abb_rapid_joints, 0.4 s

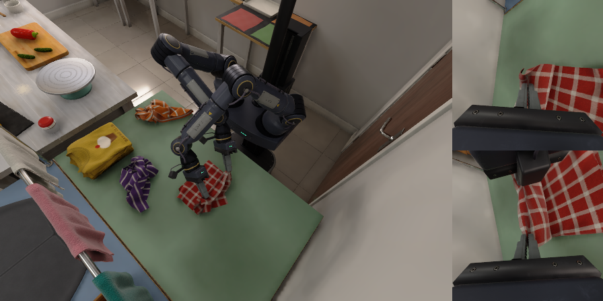R joints -2 55 47 114 70 -31 -39, 422 152 930, 37 60 -71, -14 -72 -68, 4. L joints -43 66 -33 78 -42 65 47, 567 155 903, 21 74 -64, 8 -67 -74, 2. Torso joints 496. Base. Camera 773 366 1747, -43 -29 -86, -65 75 7
T_ROB_R: MoveAbsJ [-2.3,54.8,47.2,113.7,69.9,-30.6,-38.8], vmax, fine, tool0;
T_ROB_R: g_MoveTo 4.0;
T_ROB_L: MoveAbsJ [-42.9,66.1,-32.9,78.3,-42.5,65.0,47.5], vmax, fine, tool0;
T_ROB_L: g_MoveTo 2.2;
Set_torso [495.8];
Set_base [0.0,0.0,0.0];

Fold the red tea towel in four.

T_ROB_R: MoveAbsJ [5.8,52.9,48.1,119.2,62.5,-26.9,-35.0], vmax, fine, tool0;
T_ROB_R: g_MoveTo 1.8;
T_ROB_L: MoveAbsJ [-44.5,69.6,-32.0,74.5,-41.4,68.6,48.5], vmax, fine, tool0;
T_ROB_L: g_MoveTo 1.2;
Set_base [-0.1,-0.1,0.0];
